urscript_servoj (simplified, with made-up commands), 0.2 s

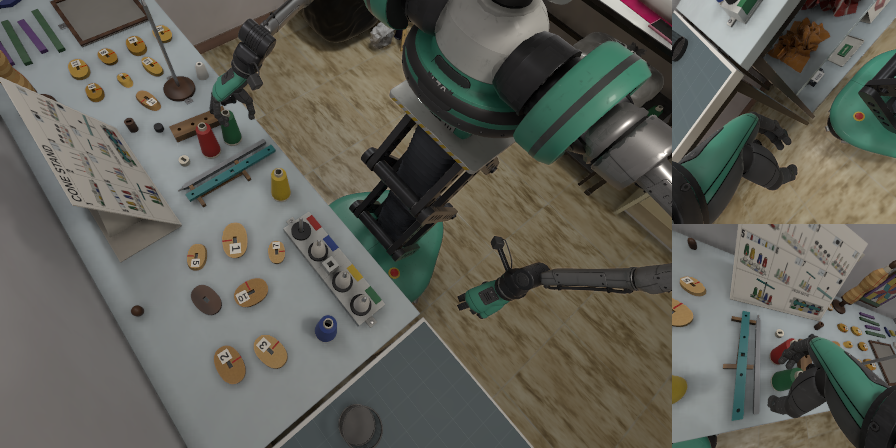R joints -24 56 14 128 35 -75 56, 369 -363 910, -8 15 -99, 87 -47 -14, 51, tips 15 14 125, 24 80 126, 6 79 126, -10 40 66, -21 39 59. L joints -35 93 -41 119 164 23 -87, 118 364 716, -33 7 -94, -91 24 33, 30, tips 15 -24 124, 24 -69 125, 7 -69 126, -10 -40 66, -22 -39 59. Torso joints 329. Base. Camera 617 266 1698, -31 -28 -91, -78 62 7
right: servoj([-0.4275, 0.9691, 0.2487, 2.2406, 0.6168, -1.3071, 0.9772])
right: rq_move(119)
right: set_thumb([0.015, 0.014, 0.125])
right: set_index([0.024, 0.080, 0.126])
right: set_middle([0.006, 0.079, 0.126])
right: set_ring([-0.010, 0.040, 0.066])
right: set_little([-0.021, 0.039, 0.059])
left: servoj([-0.6143, 1.6263, -0.7233, 2.0842, 2.8578, 0.4078, -1.5204])
left: rq_move(174)
left: set_thumb([0.015, -0.024, 0.124])
left: set_index([0.024, -0.069, 0.125])
left: set_middle([0.007, -0.069, 0.126])
left: set_ring([-0.010, -0.040, 0.066])
left: set_little([-0.022, -0.039, 0.059])
set_torso([0.329])
set_base([0.000, 0.000, 0.0000])

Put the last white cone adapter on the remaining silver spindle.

right: servoj([-0.5409, 0.9240, 0.4150, 2.1820, 0.6184, -1.2695, 0.9045])
right: rq_move(118)
right: set_index([0.024, 0.079, 0.126])
right: set_ring([-0.010, 0.041, 0.066])
right: set_little([-0.020, 0.038, 0.059])
left: servoj([-0.6144, 1.6264, -0.7231, 2.0847, 2.8589, 0.4086, -1.5214])
left: rq_move(173)
left: set_middle([0.007, -0.069, 0.125])
